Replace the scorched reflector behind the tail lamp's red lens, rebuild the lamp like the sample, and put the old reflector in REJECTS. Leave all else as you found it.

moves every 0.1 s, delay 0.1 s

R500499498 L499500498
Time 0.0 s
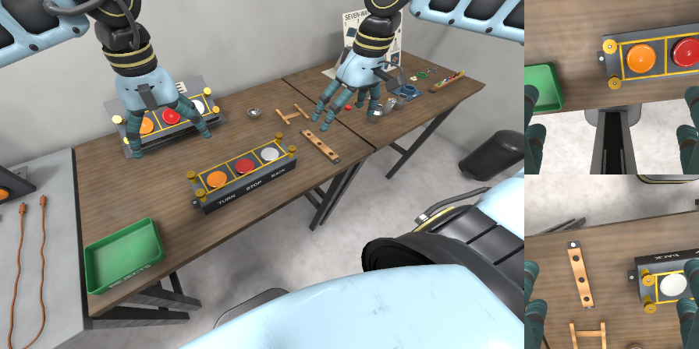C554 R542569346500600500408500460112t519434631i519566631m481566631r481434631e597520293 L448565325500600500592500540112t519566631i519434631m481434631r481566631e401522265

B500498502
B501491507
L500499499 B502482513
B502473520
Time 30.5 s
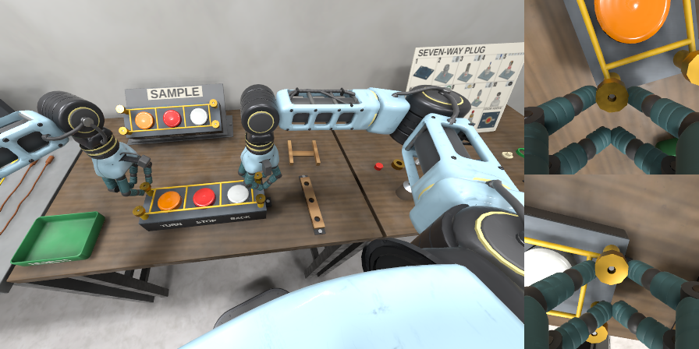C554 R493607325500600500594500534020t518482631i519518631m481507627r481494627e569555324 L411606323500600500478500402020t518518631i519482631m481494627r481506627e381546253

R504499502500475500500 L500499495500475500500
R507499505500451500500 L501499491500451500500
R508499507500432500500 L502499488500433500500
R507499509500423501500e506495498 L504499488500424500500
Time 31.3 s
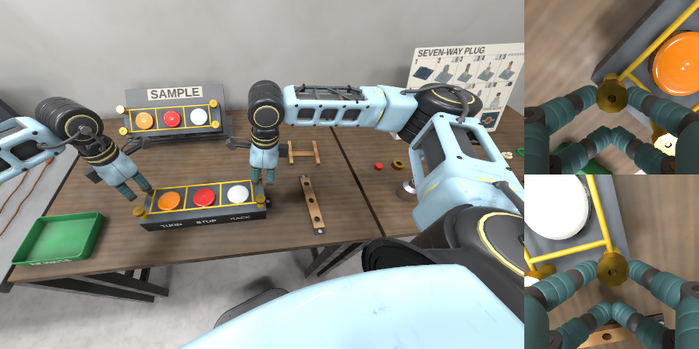C554 R496607330500600500503500600019t518483631i519519631m481506627r481494627e572554323 L413607319500600500582500443019t518518631i519482631m481494627r481506627e379546250

R495499511500418500500 L513499497500418500500
R492499509500418500500 L513499500499418499500
R490499507500418501500 L513499503500418499500
R488499504500419501500e488498504 L512499505500419499500e508497511
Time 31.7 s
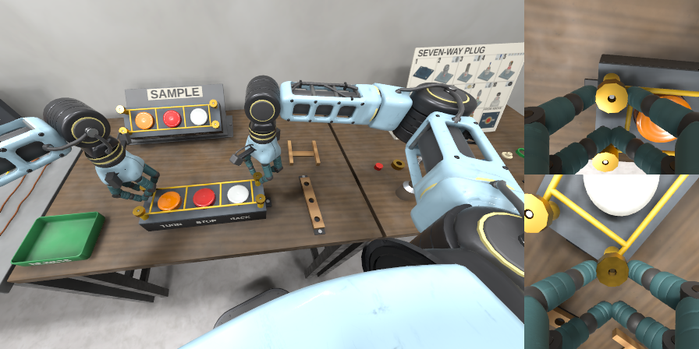C554 R494607334501600500417501556019t518483631i519519631m481506627r481494627e569554324 L418606318500600500592500539019t518518631i519482631m481494627r481506627e380545251

R487499501500419501500 L510499508500419500500e508497511
R487499499500419500500 L507499509500419500500e509496512
R487499495500418500500 L505499511500419500500e508497510
R488499493500418500500 L502499512500418499500e508498510
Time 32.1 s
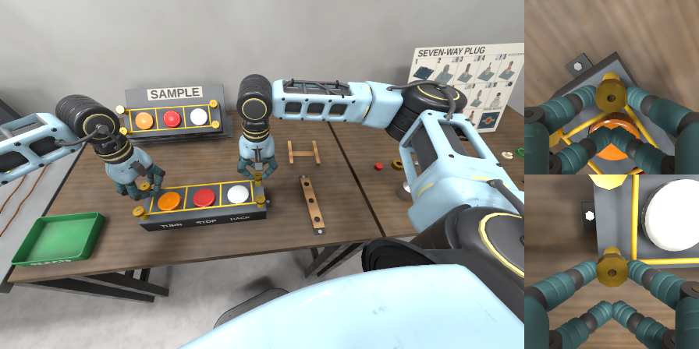C554 R490607334500600500404500470019t518483631i519518631m481506627r481494627e565553325 L420607321500600500527500596019t518517631i519482631m481494627r481506627e383544254

R490499490500418501500 L499499512500418499500
R492499488500419501500 L497499511500418500500
R495499486500419500500 L494499510500419500500
R497499487500427500500t500510497i500486495m500496498r500505498 L493499508500427500500t500491497i500516494m500505498r500494498
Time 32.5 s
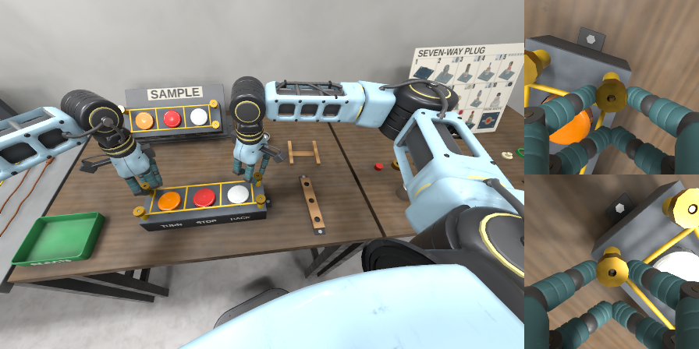C554 R487607332500600500464500407019t518483631i519518631m481506627r481494627e563553325 L420607325500600500441500581019t518517631i519482631m481494627r481506627e385543257

R499499493500468500500t500503499i500495498m500498499r500502499 L497499502500469500500t500497499i500506498m500502499r500498499
R501499500500516500500t500499500i500501500m500501500r500499500e500500500 L503499497500517500500t500501500i500499500m500499500r500501500
R503500506500554500500t500497500i500503500m500503500r500497500 L506499492501554500500t500503500i500497500m500497500r500503500
R505500509500572500500t500496499i500505500m500505500r500495500 L507499489501572500500t500505500i500495500m500495500r500505500
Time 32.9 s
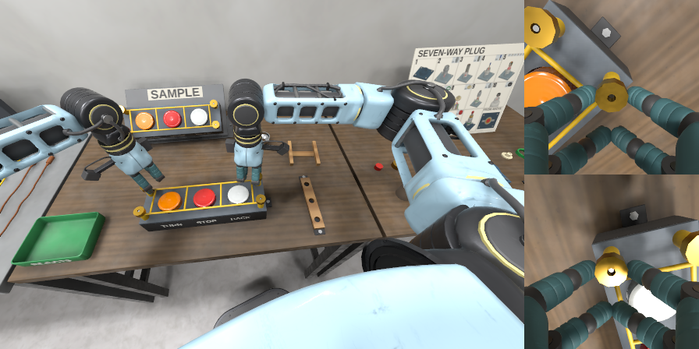C554 R487607331500600500471500404024t518480631i519520631m481508627r481493627e563554325 L420607325501600500435500576024t518520631i519480632m481492627r481507627e385544257

R508500509500578500500t500494499i500508500m500511502r500488502e504498499 L505500487501578500500t500507500i500494499m500488502r500512502
R510499507500580500500t500496500i500504500m500513503r500487503 L503500486500580501500t500504500i500496499m500487503r500513503e495500493
R511499505500581500500i500501500m500511503r500488503 L499500487500581501500i500498500m500489503r500512503
R512499503500581500500m500508502 L497499487500581500500m500493502
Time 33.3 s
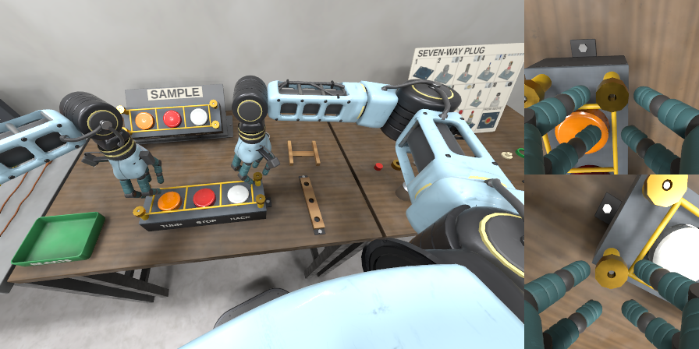C554 R489607334500600500408500460034t518475631i519526631m481520629r481480629e565553325 L421606321500600500517500599034t518525631i519475631m481480630r481520630e383544255

R513499500500581500500 L494500488500581500500m500496501
R513500498500582500500m500503501r500497501 L492500489501581500500i500501500m500497501r500503501
R512500495500582499500e509501497 L490500491501581500500
R510499492500581499500e509500497 L489499494501582500500e495501493
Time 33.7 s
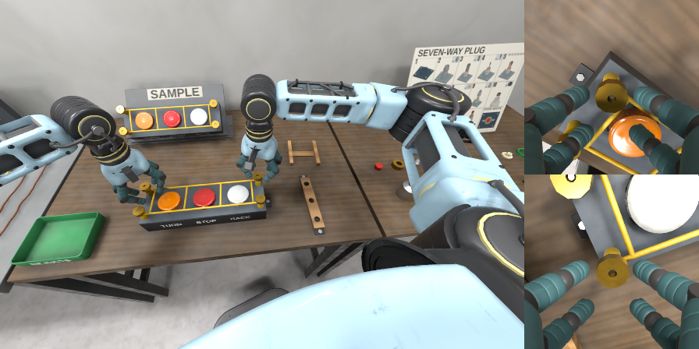C554 R493607334500600500412500547034t518475631i519525631m481524631r481476631e569554324 L418606318500600500587499549034t518525631i519475631m481476631r481524631e380545251

R509499490500581500500e507500497 L488499497500582500500e496500494
R507499488500581500500e506500497 L487499500500582500500e498499496
R504500487500582500500e505502498 L488500502500581501500
R501500486500582500500e500501500 L489500505501581501500t500499500i500501500m500501500r500499500
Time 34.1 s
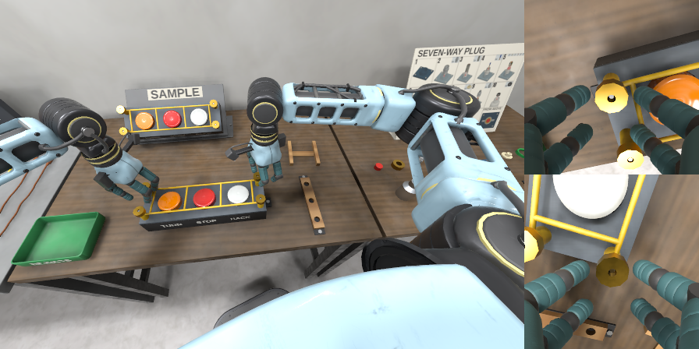C554 R495607331500600500482500598034t518475631i519525631m481524631r481476631e571554323 L414607318501600500592500462034t518525631i519475631m481476631r481524631e379545250

R498500486500581500500t500504499i500494499m500494499r500506499 L491500507501581500500t500496499i500507498m500507498r500493498
R496500487500581500500t500505500i500496500m500496500r500504500 L493500509501581500500t500496500i500505500m500505500r500495500
R493499489500581500500t500502500i500498500m500498500r500502500 L495499511501581500500t500491500i500505500m500505500r500495500
R492499490500577500500t500505499i500492498m500492498r500508498 L497499511501577500500t500496501i500504501m500504501r500497501e506500509
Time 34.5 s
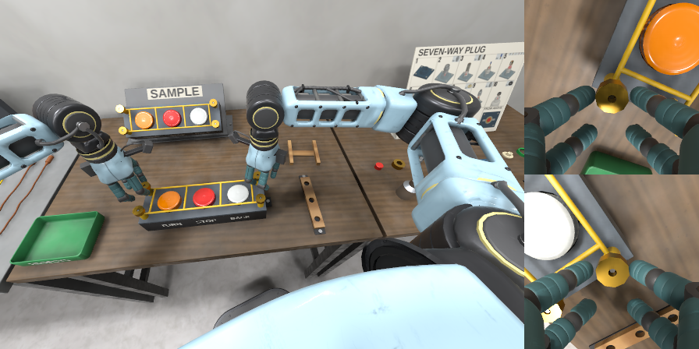C554 R494606327500600500566500575026t518479631i519521631m481521631r481479631e571554323 L412606321501600500528500404024t518520631i519480631m481481631r481520631e380546251

R494499493500557500500t500505500i500496500m500496500r500504500 L499499508500557501500i500504500m500504500r500496500
Ri500501501m500497501 L500499504500533501500t500497499i500503499r500498499
R498500498500514500500t500498500m500498501r500502501 Lt500492497i500510497m500509497r500491497
Rt500502499i500496499m500499500r500502500 Lt500487495i500517493m500515493r500485494
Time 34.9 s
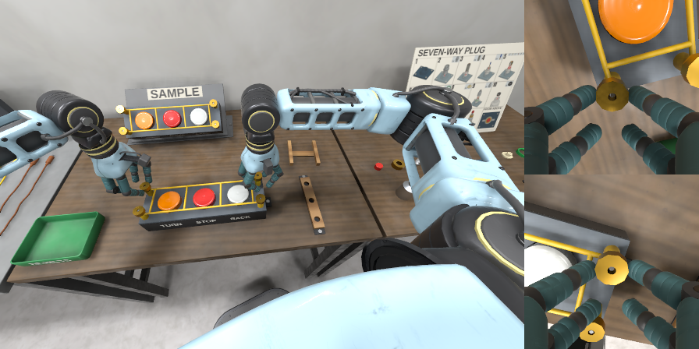C554 R493606325500600500593500536024t518481631i519521631m481517631r481483631e569555324 L411606323500600500479500402022t518519631i519481631m481485631r481515630e381546253

Rt500507498i500488496m500491497r500509497 Lt500492497i500511496m500507497r500493497
Rt500513496i500481493m500484493r500516493 Lt500495499i500509497m500500499r500499500
R501499499500496500500i500481493 L501499498500496500500i500508497m500496501r500504501
R504499501500475500500t500510497i500484494m500493497r500507497 L501499495500475500500t500496499i500507498m500496502r500504502
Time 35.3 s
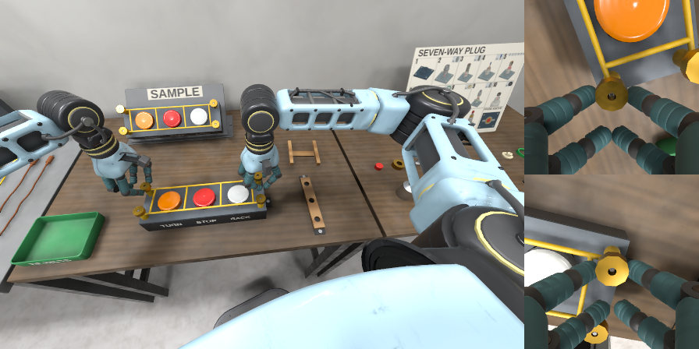C554 R493607325500600500594500535020t518483630i519518631m481506627r481494627e569555324 L411606323500600500479500402021t518519631i519481631m481491628r481509628e381546253

R508499504500451500500t500508497i500486495m500498499r500502499 L501499491500451500500i500506498m500496501r500504501
R509499507500432500500i500487496m500499500r500501500e507496498 L503499488500432499500m500497501r500503501
R508499509500424500500t500507498i500488496m500500501r500500501e506496498 L504499488500424499500
R506499511500420500500i500489496r500499500e503495499 L507500489500420500500i500507498m500501500r500499500
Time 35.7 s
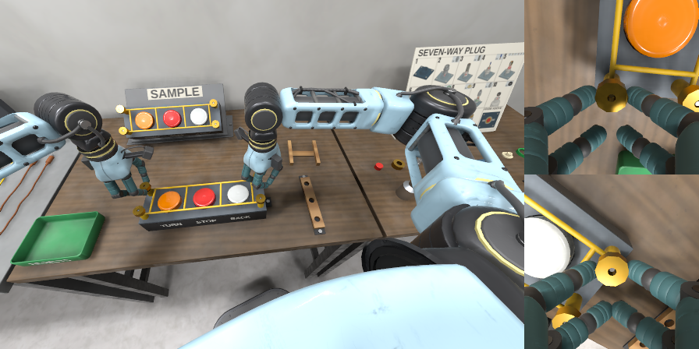C554 R495606327500600500556500583020t518483630i519519631m481507628r481493627e571554323 L412606320500600500540500408021t518518631i519481631m481488629r481513629e380545251

R503499512500419500500t500506498m500501500 L509500490500419500500t500495499
R500499512500419501500i500490497 L511500492499419500500t500494498i500509497m500503499r500497499
R497499512500419501500 L511499494499419499500t500493498i500511497m500504499r500496499
R495499510500418501500r500499501 L512499497500419499500i500512496m500504499e502497503
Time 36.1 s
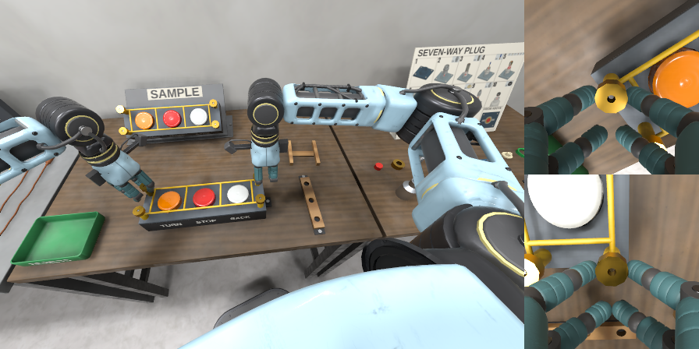C554 R495606331500600499471501596020t518482631i519519631m481508628r481492627e571554323 L415606318500600500596500473020t518518631i519481631m481490628r481510629e379545250

R492499509500418500500 L513499499500418500500e504497506
R490499506501418500500 L512499502500418500500e507496510
R488499504500419500500 L511499505499419500500i500511497e508497511
R488499501500419500500 L510499507500419499500e508497511
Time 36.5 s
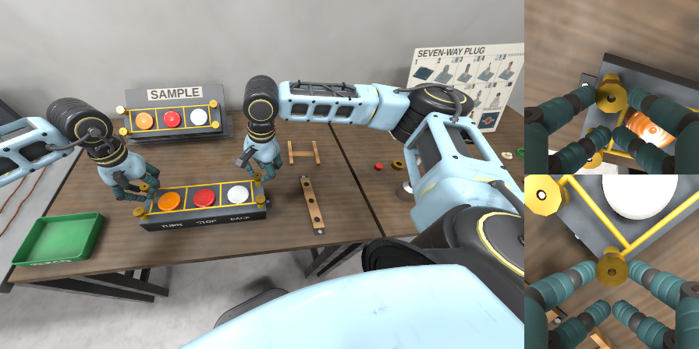C554 R493607334500600500407500536020t518482631i519519631m481508628r481491628e568554324 L419606319500600500581500559020t518518631i519481631m481493628r481508628e381544252

R487499498500419500500 L508499509500419499500
R487499495500418501500 L505499510500419500500
R488499493500418501500e487496504 L502499511500418500500
R490499490500418500500 L500500511500418500500e508499510
